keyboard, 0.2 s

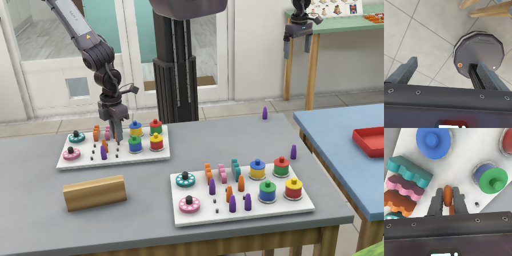R -285 635 1149, 0 100 0, 68 0 -73, 17. L 403 513 1562, 0 100 -1, -82 0 -57, 110. Base. Camera 686, -3 47 88, 100 5 0

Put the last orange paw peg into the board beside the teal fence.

R> f1 x17
